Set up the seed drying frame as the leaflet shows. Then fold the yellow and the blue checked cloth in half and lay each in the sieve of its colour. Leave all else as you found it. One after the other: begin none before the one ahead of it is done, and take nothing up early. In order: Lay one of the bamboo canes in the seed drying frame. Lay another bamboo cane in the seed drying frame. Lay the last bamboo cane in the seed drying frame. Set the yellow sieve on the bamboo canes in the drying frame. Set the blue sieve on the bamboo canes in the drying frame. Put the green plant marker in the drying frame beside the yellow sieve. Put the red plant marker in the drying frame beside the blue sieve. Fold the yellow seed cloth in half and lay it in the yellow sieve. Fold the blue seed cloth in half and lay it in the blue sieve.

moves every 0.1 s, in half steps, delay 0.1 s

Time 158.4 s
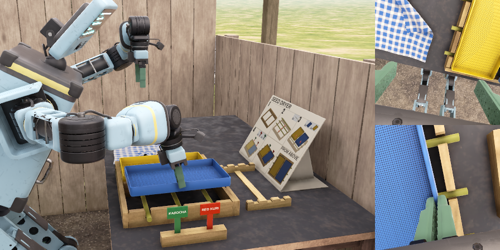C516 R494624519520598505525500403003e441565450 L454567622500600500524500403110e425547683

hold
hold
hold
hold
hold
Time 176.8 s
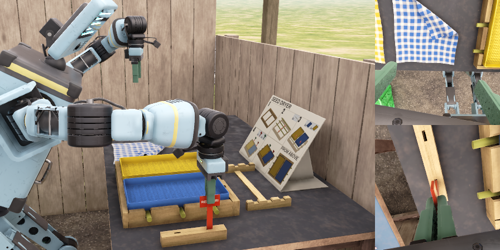C516 R513622490501600499478501598003e446558455 L447567648500600500502500400110e401541703

R505420518500516500500
R509448532500526500500
R512478543501532499500
R514498547500536500500e521484530
R514502547500538500500e524486533
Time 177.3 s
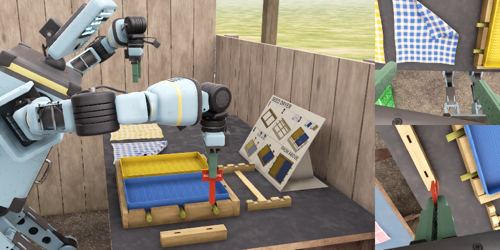C516 R516606498501600500499500600003e448553459 L447567648500600500502500400110e401541703

R514500547501538499500e523488531
R514500547501536499500
R512502546501536499500
R512502546501536499500
R515500546501536499500
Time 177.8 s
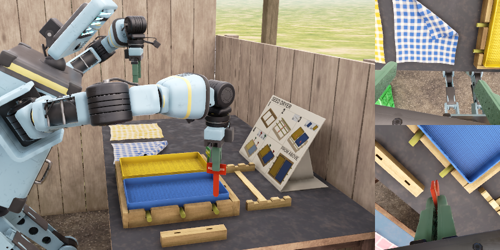C516 R519606510501600500533500594003e454550468 L447567648500600500502500400110e401541703

R514500547500536500500
R512500549500536500500
R512500546501536499500
R512500546501538499500
R514500547501538499500
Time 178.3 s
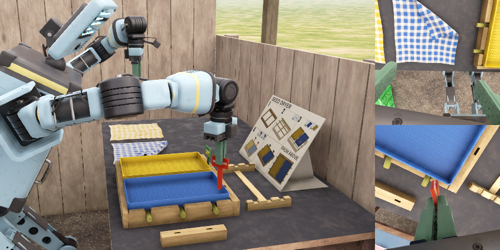C516 R523606523501600500563500578003e460549477 L447567648500600500502500400110e401541703

R514502547500536500500e516490544
R514502547500536500500
R514500547501536499500
R514502545501536499500
R514500545500536500500
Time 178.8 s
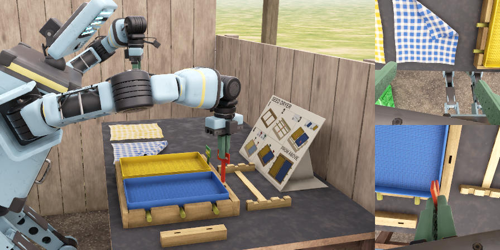C516 R526607535501600500585499552003e464547488 L447567648500600500502500400110e401541703

R512502546500536500500
R511512545499534499500
R510524539500532497500
R508530524501520499500
R503530508
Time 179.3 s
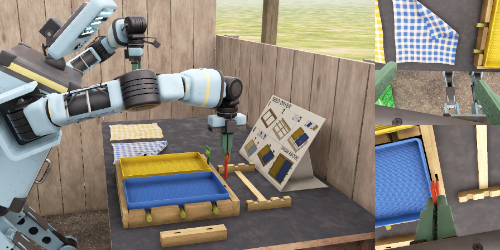C516 R530610547501600500597499523003e468549500 L447567648500600500502500400110e401541703

R500520500
R500506500500500500500
hold
hold
R497506500497500500500
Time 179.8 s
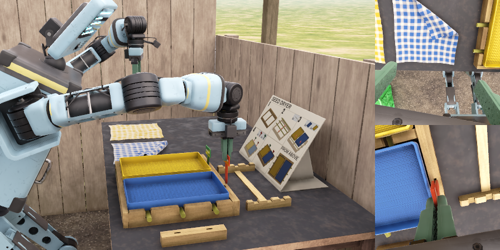C516 R530613547501600500598499522003e469551501 L447567648500600500502500400110e401541703

R494514497496500502500
R496518499
R499518499
R500522500
R500524500
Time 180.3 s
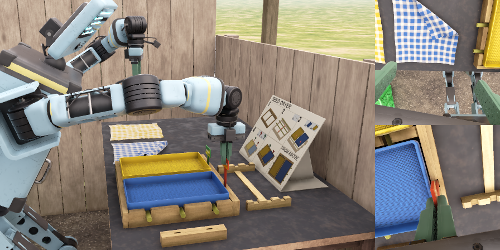C516 R529617547500600498598500522003e469552501 L447567648500600500502500400110e401541703

R500526500
R500526500
R499524499
R500520500
R500512500
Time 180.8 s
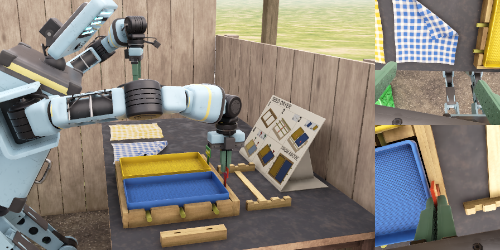C516 R529624547500600498598500522003e470555501 L447567648500600500502500400110e401541703

R500504500499500499521
hold
hold
hold
hold
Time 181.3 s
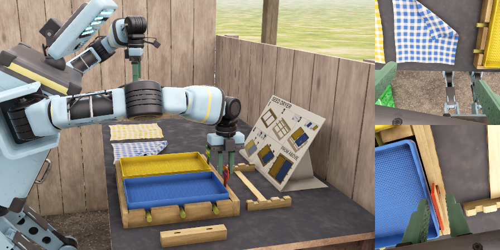C516 R529625547501600497598500522024e470555501 L447567648500600500502500400110e401541703

hold
hold
hold
hold
hold
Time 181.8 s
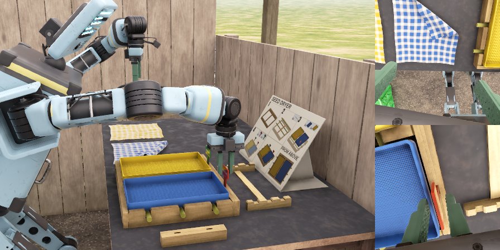C516 R529625547501600497598500522024e470555501 L447567648500600500502500400110e401541703

R500498500
R500490500 L504504496500496500500
R501476499501498501503 L508508491500490500495
R506454497501494501500 L515514484500480500500
R510440492500488500505 L521518476500472500497
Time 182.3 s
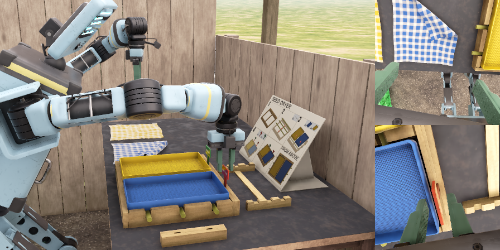C516 R529621546500600498597500523027e470555501 L448568646500600500507500400105e402541702

R515448489500478500500 L527522470500468500500
R518468486501470501506 L530526467500466500495
R520486483500466503500 L531526466500464500500
R522496485501466501504 L530526467500462500496
R519498485501470501500 L528526469500464500500e522496479
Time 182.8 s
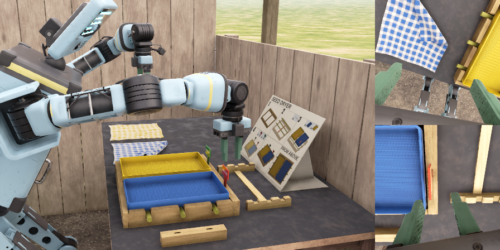C516 R533611543500600499590501543038e469552502 L455574639500600500534500406097e409541697

R516498485500474500500 L528526469499464499496e521494476
R511498491500480500500 L530524467499464499500
R507498495500488500500 L530526467500464500496
R504500498 L530526467500464500500
R501500499500498500503 L530526467500464500496
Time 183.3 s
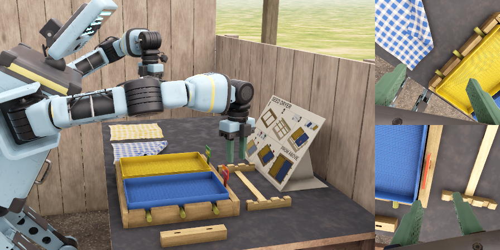C516 R537611541500600500579500561042e470554504 L463581630500600500564500423085e416540690

L530526467499464499500
L530526467500464500496
L530526467500464500500
L530526467500464500496e521496468
L528526469500464500500e521498468
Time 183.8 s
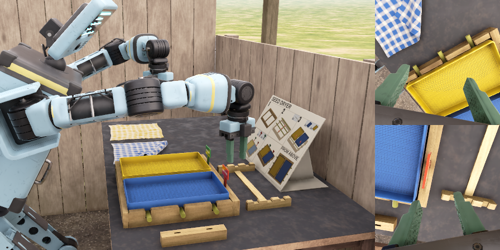C516 R537611541500600500578500562045e470554504 L471589621499600500587500452073e423541682

L528524469500464497496
L530526467499464499500
L530526467500464500496
L530526467500464500500
L530526467500464500496
